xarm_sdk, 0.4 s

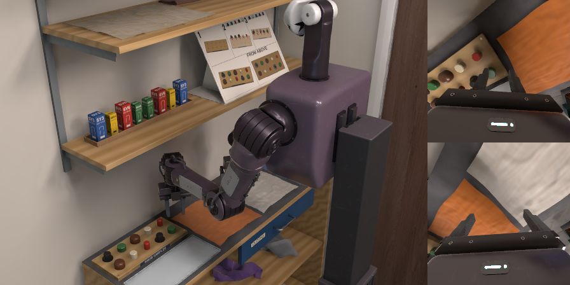R 474 -217 904, 0 0 -100, -65 -76 0, 110. L 537 74 901, 0 0 -100, -60 -80 0, 44. Base. Camera -575 1154 1966, 58 -68 -45, -76 -64 -1
right.set_servo_cartesian([474.4, -217.0, 904.4, -180.0, -0.1, -40.9])
right.set_gripper_position(850)
left.set_servo_cartesian([537.2, 73.9, 900.7, 179.7, -0.1, -36.6])
left.set_gripper_position(339)
base.move(0.0, 0.0, 0.0)

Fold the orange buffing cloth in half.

right.set_servo_cartesian([500.5, -205.3, 897.9, -180.2, 0.1, -54.8])
left.set_servo_cartesian([541.5, 60.2, 899.4, 179.7, 0.1, -51.4])
